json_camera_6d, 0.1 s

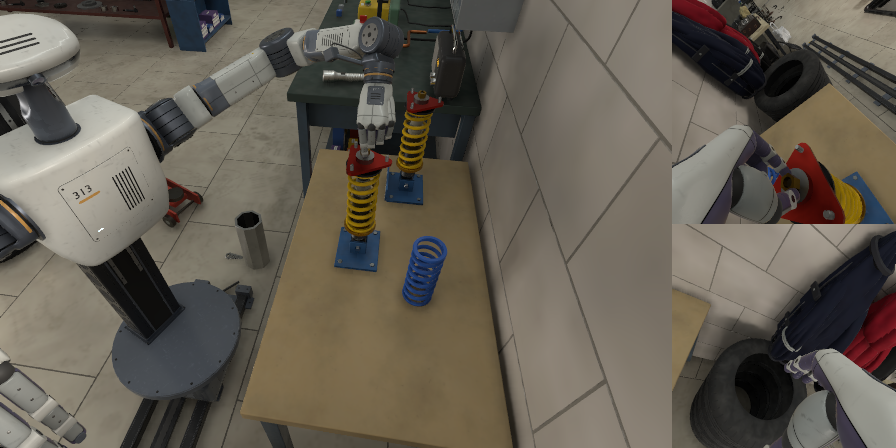R -274 156 327, 0 69 73, 86 38 -35, 96, tips 15 -12 123, 21 106 124, 4 106 125, -13 107 122, -28 104 102. L 67 -168 828, 1 68 73, 12 -72 68, 5, tips 15 -32 124, 15 -60 126, 7 -45 62, -10 -42 56, -22 -42 51. Base. Camera 840, 0 -69 -73
{"right": {"position": [-0.274, 0.156, 0.327], "rotation": [0.515, -0.621, 0.590, 0.857, 0.377, -0.351], "gripper": 0.096, "thumb": [0.015, -0.012, 0.123], "index": [0.021, 0.106, 0.124], "middle": [0.004, 0.106, 0.125], "ring": [-0.013, 0.107, 0.122], "little": [-0.028, 0.104, 0.102]}, "left": {"position": [0.067, -0.168, 0.828], "rotation": [-0.993, -0.078, 0.085, 0.115, -0.725, 0.679], "gripper": 0.005, "thumb": [0.015, -0.032, 0.124], "index": [0.015, -0.060, 0.126], "middle": [0.007, -0.045, 0.062], "ring": [-0.010, -0.042, 0.056], "little": [-0.022, -0.042, 0.051]}, "base": [0.000, 0.000, 0.000]}

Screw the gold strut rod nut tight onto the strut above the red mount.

{"right": {"position": [-0.274, 0.155, 0.327], "rotation": [0.515, -0.622, 0.590, 0.857, 0.377, -0.351], "gripper": 0.096, "thumb": [0.015, -0.012, 0.123], "index": [0.021, 0.106, 0.124], "middle": [0.004, 0.106, 0.125], "ring": [-0.013, 0.107, 0.122], "little": [-0.028, 0.104, 0.102]}, "left": {"position": [0.065, -0.168, 0.828], "rotation": [-0.825, -0.411, 0.388, 0.565, -0.599, 0.568], "gripper": 0.000, "thumb": [0.017, -0.053, 0.116], "index": [0.020, -0.034, 0.115], "middle": [0.007, -0.045, 0.062], "ring": [-0.010, -0.042, 0.056], "little": [-0.021, -0.042, 0.051]}, "base": [0.000, 0.000, 0.000]}
